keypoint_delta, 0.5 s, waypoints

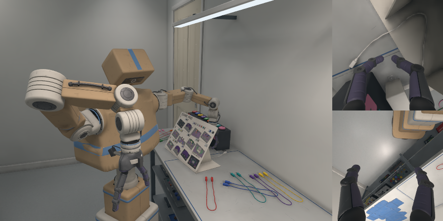R -106 429 617, 0 100 0, 54 0 84, 126, tips 0 -74 146, 0 74 147. L 305 640 1450, -7 99 -14, -100 -7 7, 17, tips 0 17 146, 0 -17 146. Base. Camera 699, 0 25 97, 100 0 0

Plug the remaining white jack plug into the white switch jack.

R500500500 L568491451513503503509502552t500500500i500500500 B500500500
